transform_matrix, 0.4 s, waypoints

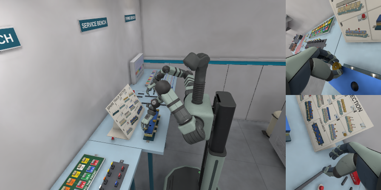R 433 -371 146, 0 0 -100, 90 43 0, 32, tips 13 17 105, 20 61 105, 5 62 105, -8 34 55. L 388 43 85, 0 1 -100, -54 -84 -1, 17, tips 13 -24 104, 20 -53 105, 5 -55 105, -8 -34 54. Base. Camera 143 886 842, 25 -84 -48, -97 -25 -6
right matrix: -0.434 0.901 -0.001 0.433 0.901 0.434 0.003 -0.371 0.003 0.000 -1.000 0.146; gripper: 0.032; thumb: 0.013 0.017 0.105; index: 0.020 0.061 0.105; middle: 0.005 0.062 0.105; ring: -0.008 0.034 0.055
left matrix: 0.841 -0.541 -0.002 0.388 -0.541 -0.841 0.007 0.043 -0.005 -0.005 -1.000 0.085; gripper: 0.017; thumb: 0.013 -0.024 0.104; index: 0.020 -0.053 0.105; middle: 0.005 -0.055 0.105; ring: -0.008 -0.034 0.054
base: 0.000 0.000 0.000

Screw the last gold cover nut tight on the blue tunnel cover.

right matrix: -0.434 0.901 -0.002 0.433 0.901 0.434 0.002 -0.370 0.003 -0.001 -1.000 0.146; thumb: 0.012 0.016 0.105; middle: 0.005 0.063 0.105; ring: -0.008 0.034 0.056
left matrix: 0.269 -0.963 -0.004 0.389 -0.963 -0.269 0.003 0.044 -0.004 0.003 -1.000 0.085; gripper: 0.002; thumb: 0.015 -0.045 0.097; index: 0.019 -0.044 0.103; middle: 0.005 -0.045 0.101; ring: -0.008 -0.034 0.051
